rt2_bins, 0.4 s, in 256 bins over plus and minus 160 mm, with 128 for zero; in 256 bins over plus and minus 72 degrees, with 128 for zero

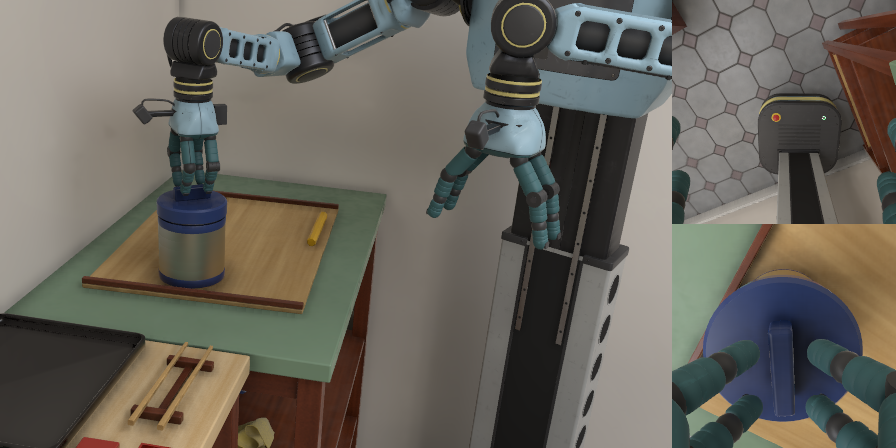R 430 -445 1035, 0 0 -100, -47 -88 0, 26, tips 18 -21 131, 19 21 131, -19 21 131, -19 -21 131. L 473 83 1132, 0 0 -100, 0 -100 0, 112, tips 19 66 131, 19 -66 131, -19 -66 131, -19 66 131. Base. Camera 1269 403 1435, -77 -52 -36, -58 81 7

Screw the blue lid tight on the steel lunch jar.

0 128 128 131 128 128 189 195 128 128 128 128 128 128 128 128 128 128 128 128 128 128 128 128 128 128 0 128 128 128 128 128 128 128 128 128 128 128 128 128 128 128
